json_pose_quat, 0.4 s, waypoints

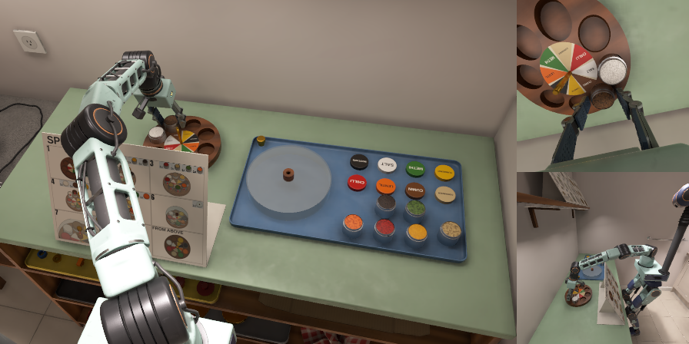R 724 273 57, 25 0 -97, -3 100 -1, 60. Base. Camera -165 -257 1043, 59 18 -79, 22 -97 -6
{"arm": {"position": [0.724, 0.273, 0.057], "rotation": [0.128, -0.015, 0.992, -0.001], "gripper": 0.060}, "base": [0.000, 0.000, 0.000]}

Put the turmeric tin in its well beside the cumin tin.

{"arm": {"position": [0.720, 0.264, 0.096], "rotation": [0.127, -0.024, 0.992, -0.002]}}
